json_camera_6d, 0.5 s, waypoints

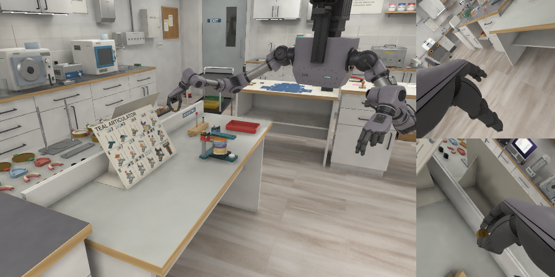R -200 -181 1699, 4 92 38, -100 2 7, 19, tips 15 30 124, 22 63 125, 5 63 126, -12 42 56, -28 40 51. L 620 35 1090, 0 93 37, 76 -24 60, 96, tips 15 10 124, 26 -103 125, 5 -104 125, -11 -40 66, -27 -37 59. Base. Camera 650, 0 -93 -37
{"right": {"position": [-0.200, -0.181, 1.699], "rotation": [-0.053, 0.386, -0.921, -0.998, 0.021, 0.066], "gripper": 0.019, "thumb": [0.015, 0.030, 0.124], "index": [0.022, 0.063, 0.125], "middle": [0.005, 0.063, 0.126], "ring": [-0.012, 0.042, 0.056], "little": [-0.028, 0.040, 0.051]}, "left": {"position": [0.620, 0.035, 1.090], "rotation": [-0.649, -0.283, 0.706, 0.761, -0.237, 0.604], "gripper": 0.096, "thumb": [0.015, 0.010, 0.124], "index": [0.026, -0.103, 0.125], "middle": [0.005, -0.104, 0.125], "ring": [-0.011, -0.040, 0.066], "little": [-0.027, -0.037, 0.059]}, "base": [0.000, 0.000, 0.000]}

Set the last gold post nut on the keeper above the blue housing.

{"right": {"position": [-0.130, -0.170, 1.641], "rotation": [0.551, 0.251, -0.796, -0.788, 0.470, -0.397], "gripper": 0.004, "thumb": [0.017, 0.043, 0.121], "index": [0.022, 0.057, 0.124], "middle": [0.005, 0.056, 0.122], "ring": [-0.012, 0.042, 0.056], "little": [-0.027, 0.039, 0.052]}, "left": {"position": [0.620, 0.035, 1.090], "rotation": [-0.646, -0.281, 0.709, 0.763, -0.237, 0.601], "gripper": 0.096, "thumb": [0.015, 0.010, 0.124], "index": [0.026, -0.103, 0.125], "middle": [0.005, -0.105, 0.125], "ring": [-0.012, -0.040, 0.065], "little": [-0.027, -0.038, 0.059]}, "base": [0.000, 0.000, 0.000]}
